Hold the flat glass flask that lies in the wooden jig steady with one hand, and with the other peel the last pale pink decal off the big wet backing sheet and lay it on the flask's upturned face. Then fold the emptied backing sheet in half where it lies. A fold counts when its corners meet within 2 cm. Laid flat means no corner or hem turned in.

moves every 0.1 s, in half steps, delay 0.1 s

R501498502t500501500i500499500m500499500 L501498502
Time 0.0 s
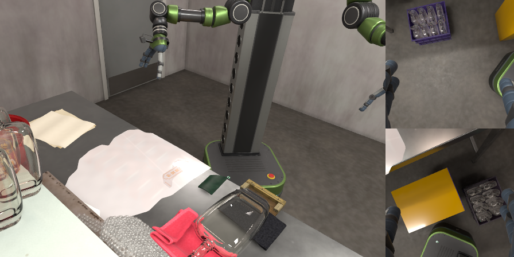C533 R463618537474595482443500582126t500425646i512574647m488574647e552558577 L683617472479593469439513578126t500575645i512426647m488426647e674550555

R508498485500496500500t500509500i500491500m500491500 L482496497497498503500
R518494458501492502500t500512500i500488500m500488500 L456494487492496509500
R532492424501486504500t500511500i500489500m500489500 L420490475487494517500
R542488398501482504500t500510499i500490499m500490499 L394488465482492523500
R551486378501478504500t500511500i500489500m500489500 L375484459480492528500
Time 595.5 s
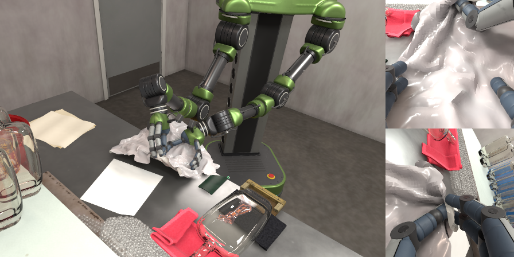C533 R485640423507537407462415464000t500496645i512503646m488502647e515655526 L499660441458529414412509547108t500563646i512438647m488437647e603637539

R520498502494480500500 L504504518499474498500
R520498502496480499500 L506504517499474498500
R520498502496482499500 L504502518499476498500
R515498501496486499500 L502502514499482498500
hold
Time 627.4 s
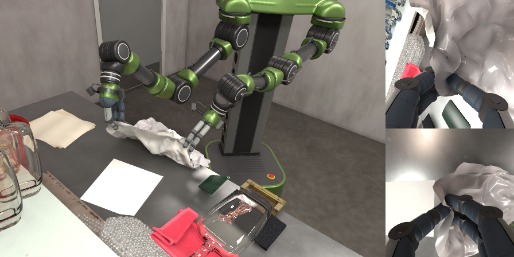C533 R446632449509600498523500597000t500493646i512502647m488501647e493629517 L509640435443555439505576565000t500505646i512496647m488495647e598601522

R496494508
hold
hold
hold
hold
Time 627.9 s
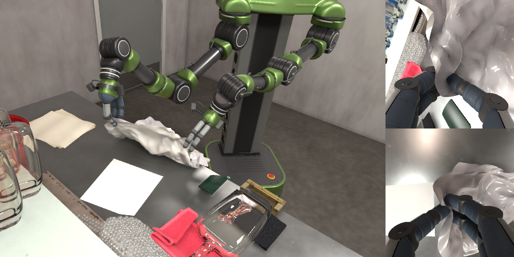C533 R445631451509600497525500597000t500493646i512502647m488501647e492629518 L509640435444555438503576565000t500505646i512496647m488495647e598602522

hold
hold
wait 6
R495496504
R493496504
R491496505
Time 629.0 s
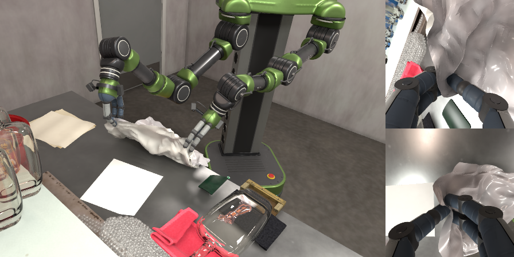C533 R445631451508600497525500597000t500493646i512502647m488501647e492629518 L509640435444555438503576565000t500505646i512496647m488495647e598602522

R489496506
hold
hold
hold
hold
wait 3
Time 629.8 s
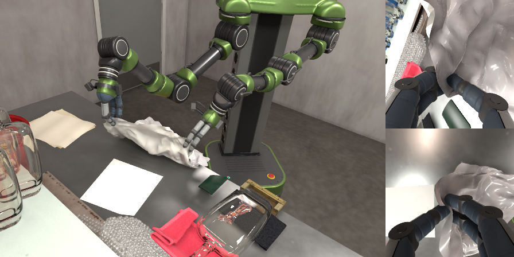C533 R443631451509600497525500597000t500493646i512502647m488501647e491628518 L509640435444555438503576565000t500505646i512496647m488495647e598602522

hold
hold
R494496502t500524486i500480489m500481489 Lt500475485i500521489m500519490
R490496503t500526485i500479489m500480489 Lt500474484i500522488m500520489
R489494504i500479488
R487494506
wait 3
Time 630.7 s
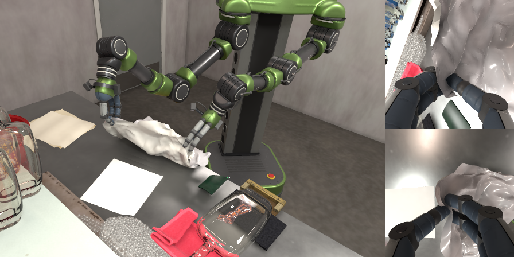C533 R442631451509600497525500597000t500494646i512502647m488501647e491627518 L508640435444555438503576565000t500504646i512496647m488495647e598602522

hold
R493496504
R489494506m500480488
R485494507
R485494507 Lt500474484
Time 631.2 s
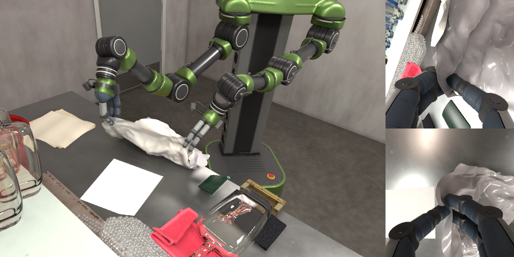C533 R442631452509600497525500597000t500494646i512502647m488501647e491627519 L508640435444555438503576565000t500504646i512496647m488495647e598602522

hold
R489496506
hold
hold
hold
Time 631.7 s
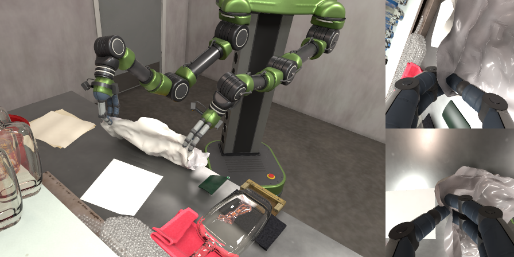C533 R441631452509600497525500597000t500494646i512502647m488501647e490627519 L508640435444555438503576565000t500504646i512496648m488495647e598601522

hold
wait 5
R505496503t500524486i500480489m500481489 Lt500475485i500521489m500519490
R515498499t500523487i500481490m500482490 Lt500477486i500520489m500518491
R524500496t500521488i500482491m500483491 Lt500478487i500519490m500517491
R528500495t500521489i500483491m500484491 Lt500479488i500518491m500516492
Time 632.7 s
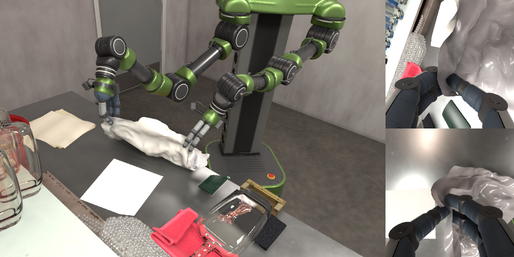C533 R442631452508600497525501597000t500494646i512502647m488501647e490627519 L509640435444555438503576565000t500504646i512496648m488495647e598602522

R522500497t500520489 Lt500480488i500517491
Ri500484492m500485492 Lt500480489m500515493
Rt500519490 Lt500481489
Li500516492
Lm500514493
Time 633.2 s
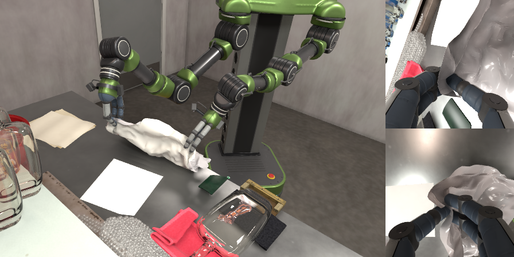C533 R445631451508600497525501597000t500493646i512502647m488501647e492629518 L509640434444555438503576565000t500504646i512496647m488495647e598602522

Lt500481490
Ri500485492
Rt500518490
L504496507
hold
Rm500486493
hold
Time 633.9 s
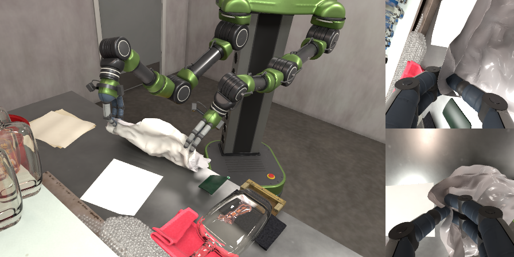C533 R445631451508600497525501597000t500493646i512502647m488501647e492629518 L509640435444555438504576565000t500504646i512496647m488495647e598603522

hold
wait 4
R501482497494498506500 L503492501494498506500
R502466493487496511500 L499486498487496513500
R501452491482496514500 L497482497482494516500
R501448491480494517500 L494478496480492517500
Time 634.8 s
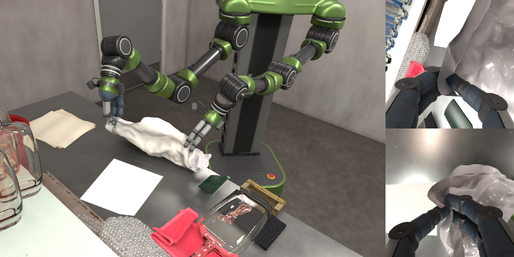C533 R445629450505600493524505597000t500493645i512502647m488501647e492629518 L509639434443551435500579562000t500504646i512496647m488495647e599607523

R501448491480494517500 L494478496480492517500
R499448490480494517500 L492478496478494518500
R499450490480494517500 L492480496478494518500
R499448490480494517500 L492480494478494518500
R501448491480494517500 L494478494480494517500
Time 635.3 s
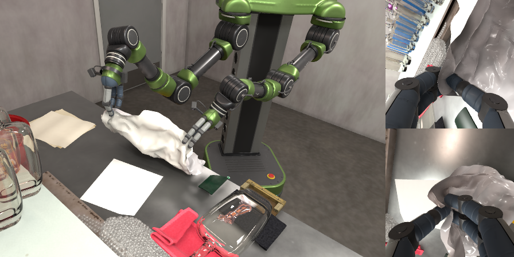C533 R444619447494598480519521596000t500494645i512502647m488502647e493629518 L507635432441534427488586550000t500504646i512496647m488495647e600618526

R501448491480492517500t500518491 L494478494481494519500
R501450489480492517500 L494478494481492519500
R499452492480494517500 L494480494480492517500
R500464494 L494484496
R501478497492498507500 L499490498492498507500
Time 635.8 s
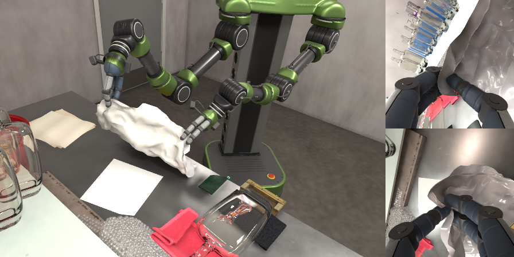C533 R443609444484593467511535593000t500494645i512502647m488502647e493630518 L505630430442517420475589538000t500504646i512496647m488495647e601624529

L501494502
R503496501
hold
hold
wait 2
L500498500
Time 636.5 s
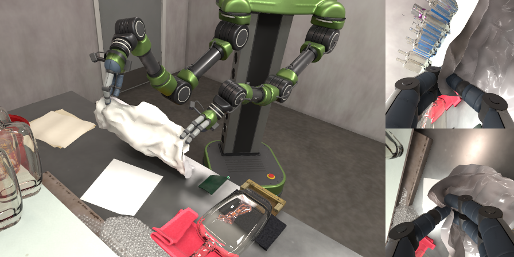C533 R443607444482592465510537592000t500494645i512502647m488502647e493630518 L505630430442514420473590536000t500504646i512496647m488495647e601625530

hold
hold
hold
hold
R506506519488502502500 L506500504496504499500
R511514534478504503500 L509504508491510499500
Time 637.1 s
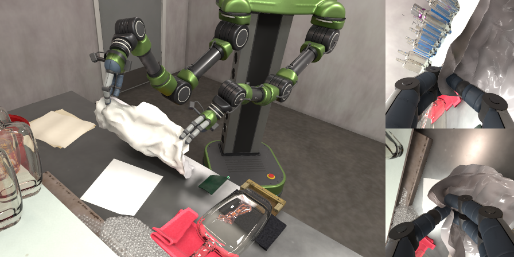C533 R443607444482592464510538592000t500494645i512502647m488502647e493630518 L505630430442514420473590536000t500504646i512496647m488495647e601624529

R516524549468506504500 L511506509489514497500
R519524553463508504500 L511506509488516495500
R520526555463508504500 L511508509488516495500
R520526555463508504500 L511508507488516495500
R520528555463508504500 L511510509488516495500
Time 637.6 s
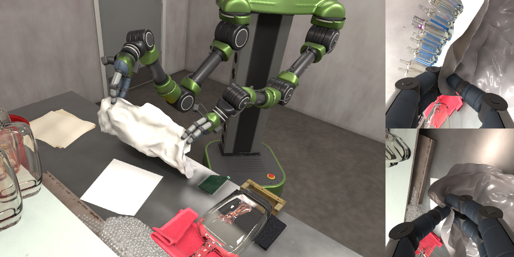C533 R446611452478583448512555583000t500494645i512502647m488502647e497645529 L506631431436511424478592532000t500504646i512496647m488495647e604628530

R519526551465508503500 L511506507488516495500
R514518537475506502500 L508504506
hold
R505500509494500502500 L503500503498502501500
hold
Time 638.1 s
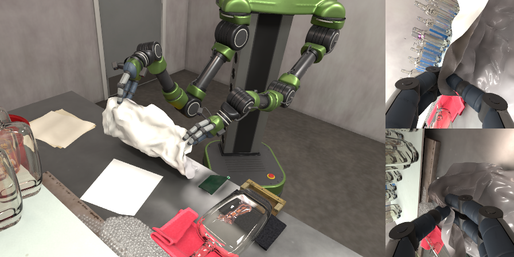C533 R449616460474570433514571569000t500494645i512502647m488502647e505659541 L508633432429507430483595527000t500504646i512496647m488495647e606631530

hold
R501498502500500500500
hold
R501498502
R507500508493500504500 L503500503500502500500
R514506518484502507500 L505504503498506501500
R521512527473502513500 L509506503496510499500
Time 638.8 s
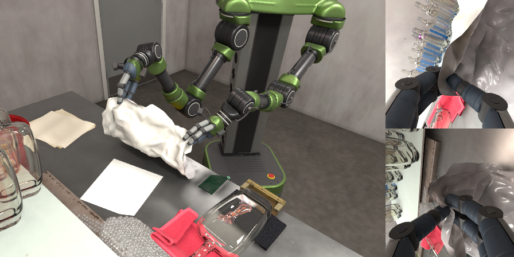C533 R449616460473569433514572568000t500494645i512502647m488502647e506659542 L508633432429507430483595527000t500504646i512496647m488495647e606632530

R524516530469504514500 L512508505496512499500
R525516532466504517500 L514508504496512499500
R527516531466504517500 L512508505496512501500
R527518531466504517500 L513508502496512501500
R525518532465504516500 L511508503494512502500
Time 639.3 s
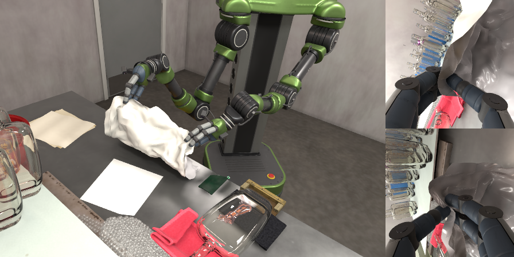C533 R453619465466551421507585552000t500494645i512502647m488502647e519669553 L509635433424506435485595526000t500504646i512496647m488495647e609633529

R519514527471504514500 L511506503496510499500
R513508519
hold
hold
hold
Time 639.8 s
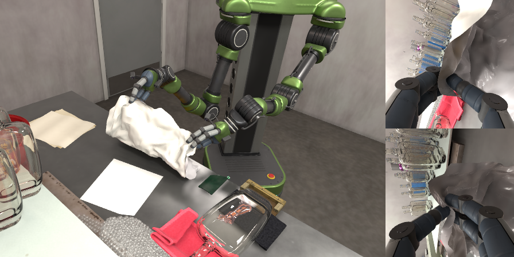C533 R456621469460534415501593537000t500494645i512503647m488502647e531675562 L511636433420504440487596525000t500504646i512496647m488495647e610634528

hold
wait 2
R507510508494502502500 L505504503497504499500
R514520517489504504500 L507512502497508497500
R518532524482506504500 L511518503496510495500
R521534525480506504500 L511518503496510495500
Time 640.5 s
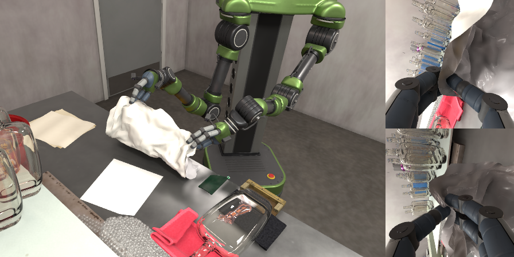C533 R457623470459532414500594535000t500494645i512503647m488502647e533676564 L511637433419504441488596524000t500504646i512496647m488495647e611635528

R521536525480506504500 L511516503496510495500
R519536525481506506500 L511516503496510495500
R519536525481508506500 L511518501496510495500
R518534524483508506500 L511516501496510495500
R514524518 L509512501
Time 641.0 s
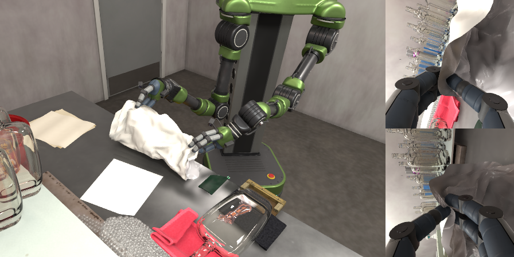C533 R461630474455519413498597522000t500495645i512503647m488502647e545678573 L513641433416506447493597522000t500504646i512496647m488495647e612635527

hold
R502502506496500501500
hold
hold
hold
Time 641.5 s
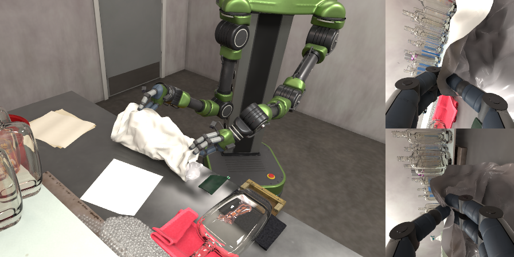C533 R462633476453513413497599517000t500495645i512503647m488502647e550678576 L514643433414507449495598522000t500504646i512496647m488495647e613635527

hold
R507510508501504496500 L505504503503504495500
R512522511503506491500 L507512502505506490500
R515534514505508488500 L509518501506508485500t500482490
R518536515506508485500 L509522501506508485500
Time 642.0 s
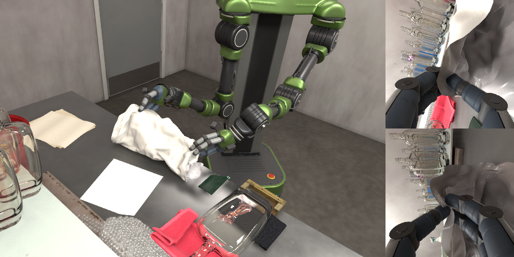C533 R463635477452516414500598518000t500495645i512503647m488502647e551678578 L514644433413510451498597523000t500504646i512496647m488495647e613634526

R516538516506508485500 L507524502506508485500
R516538516506508485500 L507522502508508485500
R516538516506508485500 L508522504507508483500
R516536516506508487500 L509520503508508485500
R513526513503506491500 L507514502505506488500
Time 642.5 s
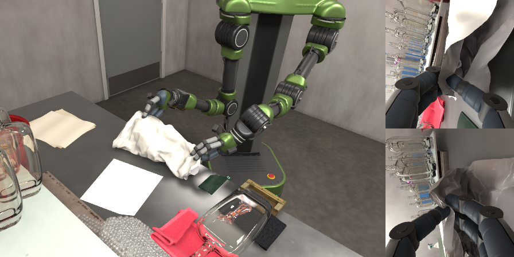C533 R466643480449524417511597521000t500495645i512503647m488502647e557678582 L515649433413522457510596527000t500504646i512496647m488495647e612629523

hold
hold
hold
hold
hold
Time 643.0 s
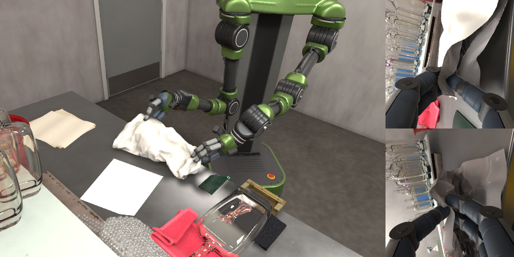C533 R467646481448526419514596522000t500495645i512503647m488502647e559678585 L515651433413526459515595529000t500504646i512496647m488495647e611626522

R501498502
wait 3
R502508506501500496500 L501502504499500496500
R501518510501502491500 L502504506500502494500
R502528512502502487500 L501508508499502490500
R501530515503504484500 L501508508500504487500
R501530515503502484500 L499508509500504487500
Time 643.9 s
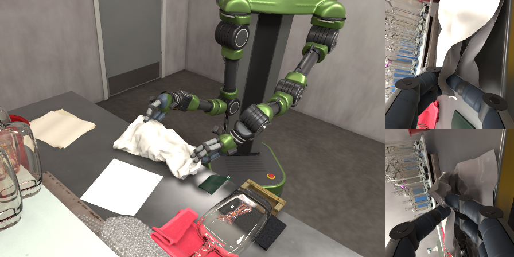C533 R467649482449529419518596523000t500495645i512503647m488502647e560677585 L515652434413528459517594529000t500504646i512496647m488495647e611626522

R501530515503504484500 L498508507500504487500
R501530515501502485500 L500506506498502488500
R500530513501504485500 L500508506498502488500
R501522510501502489500
hold
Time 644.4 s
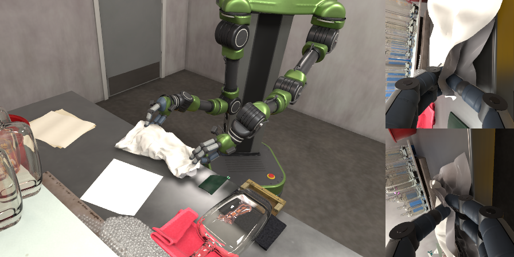C533 R467655484451536421529593524000t500495645i512503647m488502647e562677587 L515654435415535461526593528000t500504646i512496647m488495647e609623522

hold
L504498501499500498500
hold
hold
hold
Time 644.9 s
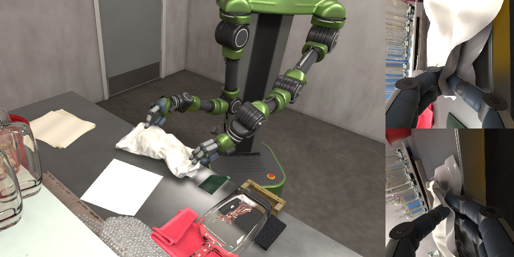C533 R467657484451537421531592524000t500495645i512503647m488502647e562677587 L515655435416537461528592527000t500504646i512496647m488495647e608622522

R501492502t500515492i500487493m500488493
R503488501t500504497i500497497m500498497
R503484501t500493500i500509499m500510499
R505482503t500488501i500513500m500514500
R503484503t500487501i500514500m500514499
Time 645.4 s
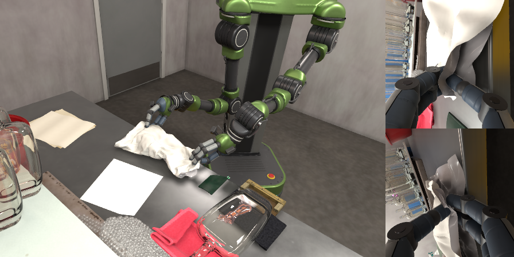C533 R467656484451537421531592524000t500492644i512506646m488507647e562677587 L515655435416538461528592527000t500504646i512496647m488495647e608622522

R505486503i500509500m500509500
R503490503t500497500i500503500m500503500
Rt500501500
R503496503t500501500m500499500
hold
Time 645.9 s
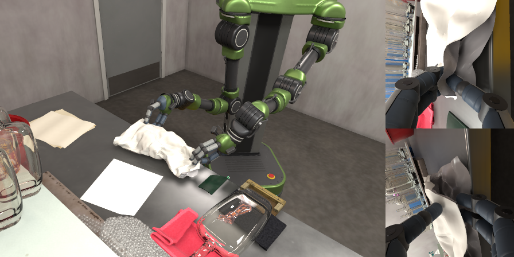C533 R468654485451537421531592524017t500483645i512516647m488517646e562677587 L515655435416538461528592527000t500504646i512496647m488495647e609622521

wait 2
R508492512
R514486525
R519480534
R522478535502500499500
R518474528508496499500
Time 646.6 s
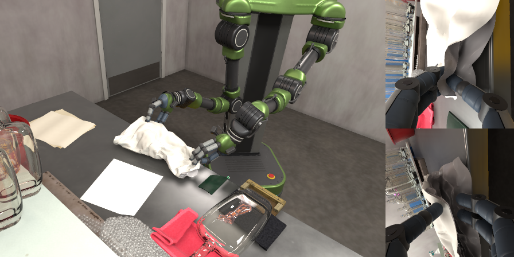C533 R470652487451537421531592524017t500483645i512516647m488516646e564677589 L515655435416538461528592527000t500504646i512496647m488495647e609622521

R511468520516492499500
R506464513523488499500
R501464510527486498500
R501464510527486498500
R501466510526488496500
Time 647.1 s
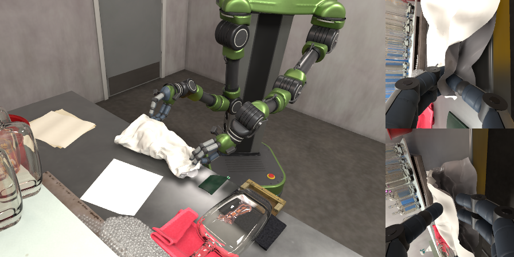C533 R472647491456546423530588536017t500483645i512516647m488516646e563677586 L515655435416538461528592527000t500504646i512496647m488495647e608622521

R503474510518492498500
hold
R501494504504498499500
hold
hold
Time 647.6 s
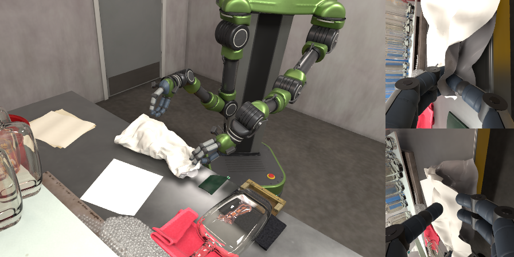C533 R472643493461556427529583547017t500483645i512516647m488516646e556678581 L515655435416538461528592527000t500504646i512496647m488495647e609622521

R503498501
R506492485498496501500
R514484453499492503500
R519476424497488505500
R524472406497486505500
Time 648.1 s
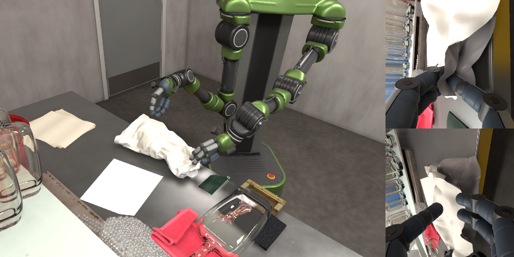C533 R473642490462555426528583548017t500483645i512516647m488516646e554678580 L515655435416537461528592527000t500504646i512496647m488495647e609622521

R524468400497486505500
R526468399497486505500
R530474400497486505500
R537486400497488503500
R544498397498488501500
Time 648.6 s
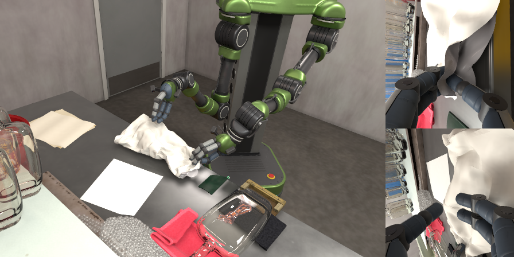C533 R477637470467553422521585549017t500483645i512516647m488516646e544678570 L515655435416538461528592527000t500504646i512496647m488495647e609622521

R548504396498488501500
R551508397498488501500
R551508397498490501500
R551508397498490501500
R553508397498490501500
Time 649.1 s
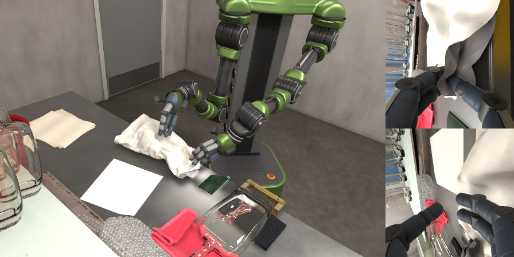C533 R486638449473553419517585550017t500483645i512516647m488516646e540676560 L515655435416538461528592527000t500504646i512496647m488495647e609622522

R553510397498490501500
R551508397498490501500
R543514412498492501500
R528528443498494501500
R515542470
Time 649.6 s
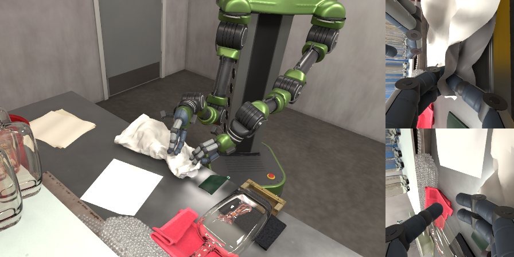C533 R496640428478552417513585550017t500483645i512516647m488516646e539673549 L515655435416538461528592527000t500504646i512496647m488495647e609622522

R506548487
R503546495
R499540498
R498536501
R496530501
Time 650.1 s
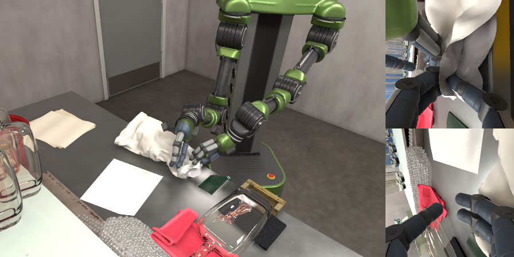C533 R498649423479551417512586550016t500483645i512515646m488516646e540674550 L515655435416538461528592527000t500504646i512497647m488495647e609622522

R496530501
R496528501
R498524501
R498516501i500502501m500501501
Rm500503502
